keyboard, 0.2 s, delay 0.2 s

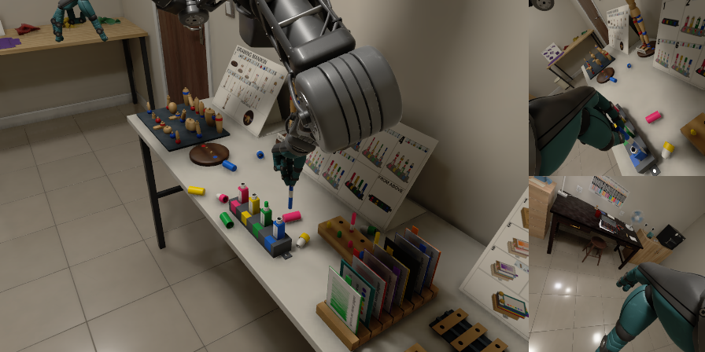R -485 282 1112, 0 100 0, -100 0 -2, 96, tips 15 -12 123, 23 106 124, 6 106 125, -10 40 66. L 72 556 841, 2 100 -2, 42 -3 -91, 0, tips 15 -42 124, 23 -61 125, 5 -48 125, -10 -43 56. Base. Camera 1585, 1 54 84, 100 -1 0

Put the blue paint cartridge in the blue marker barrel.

L> a5 f12 q2
